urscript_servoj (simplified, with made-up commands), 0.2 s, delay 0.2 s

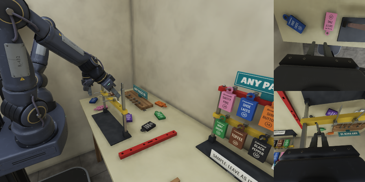R joints -38 10 -21 126 -59 26 61, 447 -152 251, 57 2 -82, -3 100 0, 13. L joints -12 22 -17 122 -22 37 14, 371 239 134, 0 0 -100, 0 -100 0, 28. Torso joints 511. Base. Camera 201 -821 559, 45 81 -38, 87 -49 -2
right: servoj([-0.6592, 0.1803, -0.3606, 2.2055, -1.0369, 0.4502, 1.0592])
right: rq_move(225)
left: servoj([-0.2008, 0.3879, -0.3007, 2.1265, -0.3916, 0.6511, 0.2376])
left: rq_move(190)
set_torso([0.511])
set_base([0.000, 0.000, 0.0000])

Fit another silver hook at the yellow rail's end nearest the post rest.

right: servoj([-0.6242, 0.2146, -0.4144, 2.2366, -1.1427, 0.3334, 1.1046])
right: rq_move(255)
left: servoj([-0.2021, 0.3872, -0.3015, 2.1277, -0.3931, 0.6504, 0.2394])
